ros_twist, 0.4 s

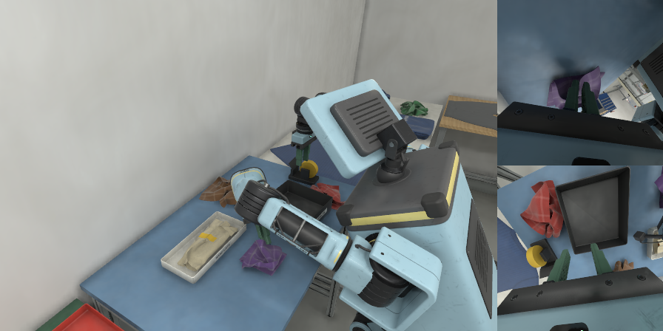R 466 -198 202, 0 1 -100, 9 100 1, 40. L 453 95 27, -55 38 -74, -83 -16 54, 8. Base. Camera 37 838 821, 47 -72 -50, -84 -54 -1

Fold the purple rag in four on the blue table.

right_twist: {linear: {x: 0.000, y: 0.000, z: 0.000}, angular: {x: 0.00, y: 0.00, z: 0.00}}
right_gripper: {position: 0.040}
left_twist: {linear: {x: 0.001, y: 0.005, z: -0.001}, angular: {x: 0.00, y: 0.00, z: 0.00}}
left_gripper: {position: 0.001}
cmd_vel: {linear: {x: 0.000, y: 0.000}, angular: {z: 0.000}}
